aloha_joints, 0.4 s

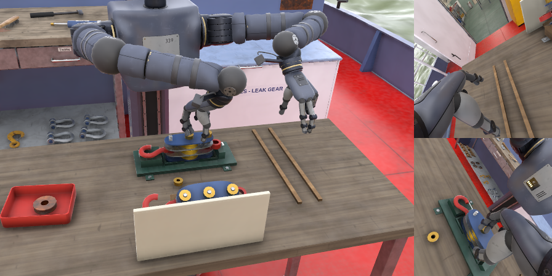R joints 103 0 -104 65 -49 112 40, 467 2 119, 0 1 -100, -90 -43 0, 39, tips 15 20 124, 24 74 125, 6 74 125, -10 41 66, -22 39 60. L joints 106 69 -98 122 65 -75 64, 512 291 142, 2 0 -100, -99 -13 -2, 96, tips 16 12 123, 24 -106 124, 7 -106 126, -10 -40 66, -21 -39 60. Torso joints 638. Base. Camera 1387 -341 734, -78 32 -54, 35 93 4
[1.859, 1.211, -1.707, 2.138, 1.140, -1.311, 1.122, 1.00, 0.016, 0.012, 0.123, 0.024, -0.106, 0.124, 0.007, -0.106, 0.126, -0.010, -0.040, 0.066, -0.021, -0.039, 0.060, 1.793, 0.000, -1.818, 1.134, -0.861, 1.953, 0.695, 0.41, 0.015, 0.020, 0.124, 0.024, 0.074, 0.125, 0.006, 0.074, 0.125, -0.010, 0.041, 0.066, -0.022, 0.039, 0.060, 0.638, 0.000, 0.000, 0.000]

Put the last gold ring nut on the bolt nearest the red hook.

[1.859, 1.211, -1.706, 2.139, 1.140, -1.311, 1.123, 1.00, 0.015, 0.012, 0.123, 0.024, -0.106, 0.124, 0.007, -0.106, 0.126, -0.010, -0.040, 0.066, -0.021, -0.039, 0.059, 1.890, -0.008, -2.004, 1.284, -1.150, 1.913, -0.043, 0.41, 0.015, 0.020, 0.124, 0.024, 0.074, 0.125, 0.006, 0.074, 0.125, -0.010, 0.041, 0.065, -0.021, 0.039, 0.060, 0.639, 0.000, 0.000, 0.000]
